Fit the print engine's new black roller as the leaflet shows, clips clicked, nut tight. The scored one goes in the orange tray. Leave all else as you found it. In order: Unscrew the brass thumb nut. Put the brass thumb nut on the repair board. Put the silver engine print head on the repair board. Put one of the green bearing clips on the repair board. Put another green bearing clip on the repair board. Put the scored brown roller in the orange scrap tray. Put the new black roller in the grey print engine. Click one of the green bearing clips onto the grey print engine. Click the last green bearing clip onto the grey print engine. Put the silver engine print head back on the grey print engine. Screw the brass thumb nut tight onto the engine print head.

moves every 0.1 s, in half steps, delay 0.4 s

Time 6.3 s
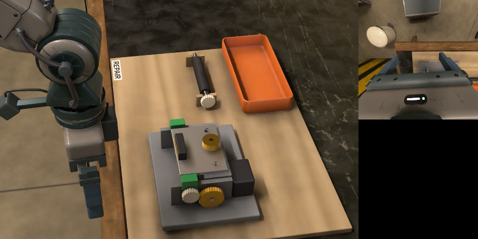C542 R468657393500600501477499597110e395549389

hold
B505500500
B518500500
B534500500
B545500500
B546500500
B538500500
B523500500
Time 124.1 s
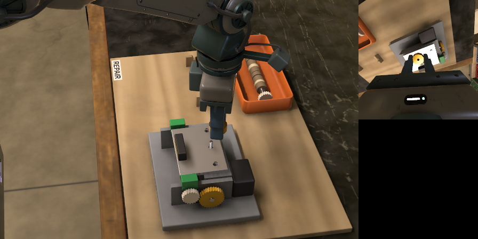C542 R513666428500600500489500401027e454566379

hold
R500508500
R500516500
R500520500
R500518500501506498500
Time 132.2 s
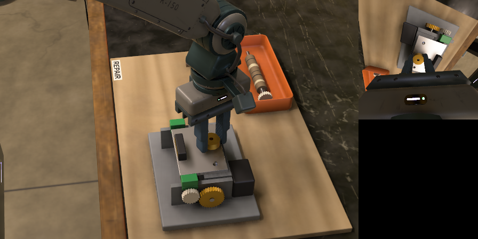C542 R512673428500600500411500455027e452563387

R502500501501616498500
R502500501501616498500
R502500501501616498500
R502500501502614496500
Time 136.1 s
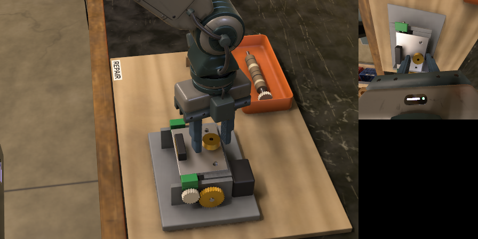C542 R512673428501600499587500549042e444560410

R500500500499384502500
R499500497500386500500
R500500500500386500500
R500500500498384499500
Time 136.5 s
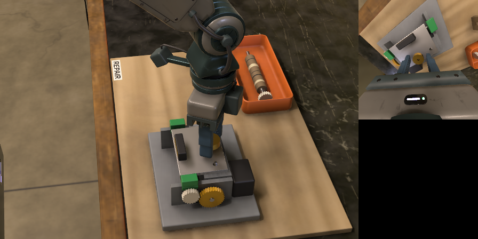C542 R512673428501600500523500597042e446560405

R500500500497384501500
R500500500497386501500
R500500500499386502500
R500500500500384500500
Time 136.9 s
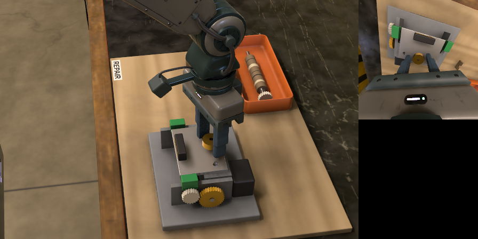C542 R512673428501600500443500582042e448561399

R500500500500384500500
R500500500500386500500e514510462
R500500500497388501500
R501500498498412499500
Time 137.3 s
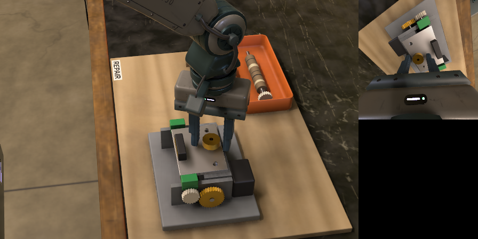C542 R512673428500600500401500513042e450562393

R500500500500446500460
R500500500500476500460
R500500500500492500472
hold
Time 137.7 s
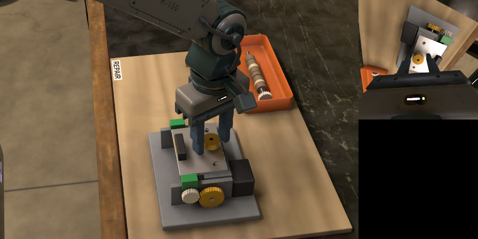C542 R512673428500600500423500436042e453564386

R500500500500504500500
R500500500500538500500
R500500500500582500500
R500500500502610501500
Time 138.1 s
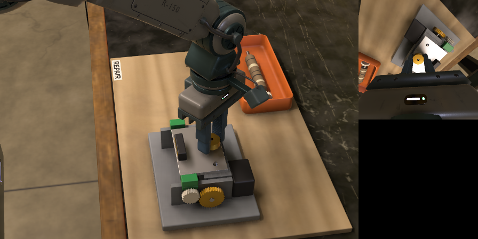C542 R512673428501600500435500424027e453565384

R500500500503616499500
R500500500503616499500
R500500500501614498500
R500500500501614498500
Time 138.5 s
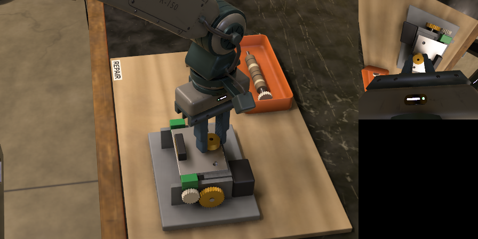C542 R512673428500600500411500454027e452564387

R500500500501616498500
R500500500501616498500
R500500500501614498500
R500500500502614496500
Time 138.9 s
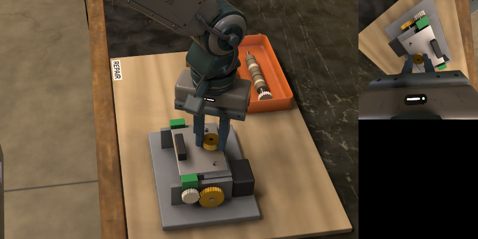C542 R512673428500600500406500535027e450562394

R500500500502616496500
R500500500501616498500
R500500500501616498500
R500500500501616498500e494500517
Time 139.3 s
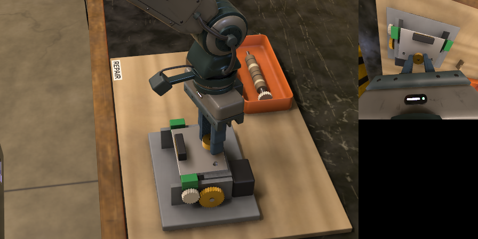C542 R512673428500600500464500593027e448561400

R500500500501616498500
R501500498501614498500
R501500498501614498500
R501500498501616498500
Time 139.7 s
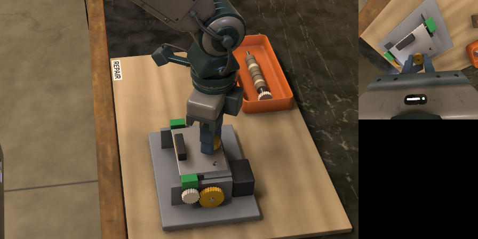C542 R512673428500600500546500589027e446560405

R500500500501616498500
R500500500501616498500
R500500500501612498500
R500500500499578497500
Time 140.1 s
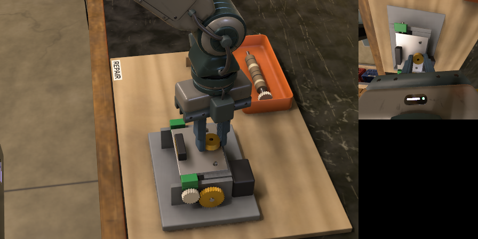C542 R512673428500600499593500536027e445561410

R500500500499534497500
hold
hold
R501500498499498497515
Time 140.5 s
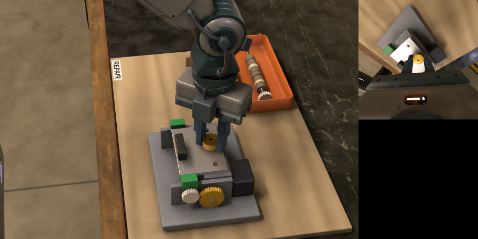C542 R512673428499600500586501448027e443561415

hold
hold
hold
R500500500500498500500
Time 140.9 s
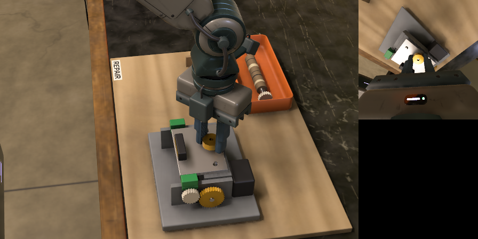C542 R512673428499600500582500442027e443561416

R500500500500462500500
R500500500500418500500
R500500500500392500500
R500498500500386500500
R500498500500384500500
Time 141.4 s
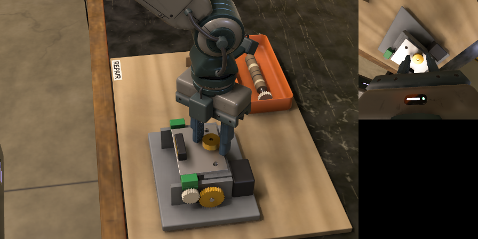C542 R512673427500600500582500443042e443561416

R501500498499384502500
R500502500497384501500
R500500500498386499500
R498498499500386500500
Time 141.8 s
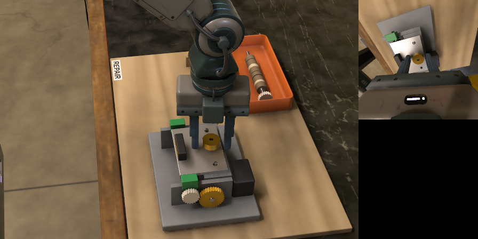C542 R512673428501600500600499509042e444560412

R498500499499386502500
R500502500499384502500
R502500501499384502500e512504468
R500498500500384500500
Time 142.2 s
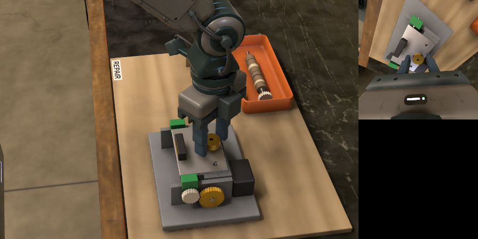C542 R512673428501600499560500580042e445560407

R500500500500386500500
R500500500498386499500
R500500500497384501500
R498500499497384501500
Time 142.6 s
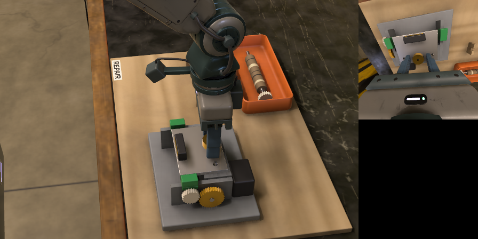C542 R512673428500600500481500598042e447561401

R500500500499386502500
R500500500500386500500
R500500500500384500500
R500500500500384500500e515512461
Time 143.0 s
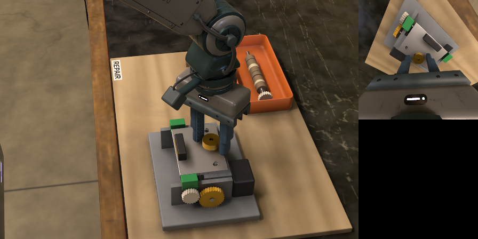C542 R512673428501600500420501560042e449561395

R500500500497388501500
R501500498498414499500
R500500500500446500460
R500500500500476500460
